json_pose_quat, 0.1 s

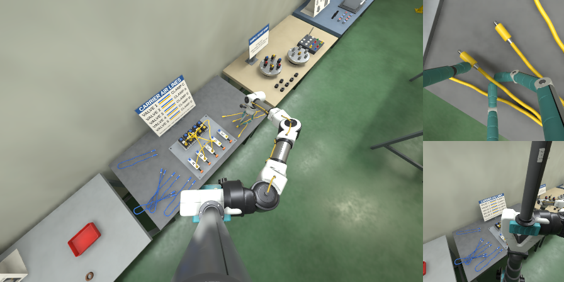R 619 -301 31, -16 20 -97, 62 -74 -26, 29, tips 0 -47 200, 8 3 200, -7 3 199. Base. Head -2 69. Camera 34 -11 1144, 36 -1 -93, -4 -100 0
{"arm": {"position": [0.619, -0.301, 0.031], "rotation": [0.122, -0.931, -0.341, 0.044], "gripper": 0.029, "thumb": [0.000, -0.047, 0.200], "index": [0.008, 0.003, 0.200], "middle": [-0.007, 0.003, 0.199]}, "base": [0.000, 0.000, 0.000], "head": [-0.037, 1.200]}

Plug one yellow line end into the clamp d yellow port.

{"arm": {"position": [0.619, -0.301, 0.016], "rotation": [0.122, -0.930, -0.343, 0.044], "gripper": 0.015, "thumb": [0.000, -0.046, 0.199], "index": [0.002, 0.002, 0.198], "middle": [-0.003, 0.002, 0.198]}}
